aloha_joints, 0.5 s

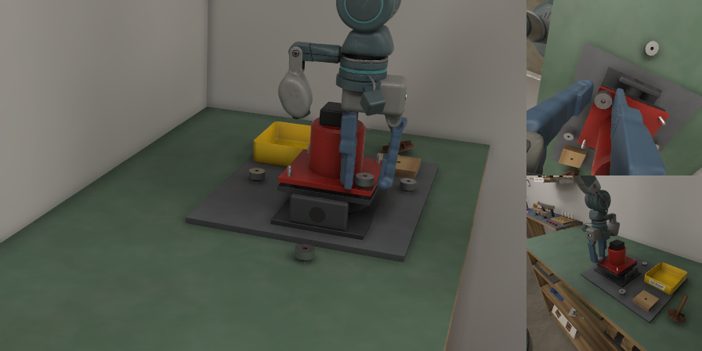R joints -17 36 110 0 34 83, 525 152 87, 0 0 -100, 92 40 0, 34. Torso joints 256. Camera 40 1086 488, 53 -77 -36, -82 -58 4
[-0.297, 0.632, 1.917, 0.005, 0.586, 1.449, 0.38, 0.256]

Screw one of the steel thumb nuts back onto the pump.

[-0.315, 0.614, 1.955, 0.002, 0.570, 0.517, 0.38, 0.256]
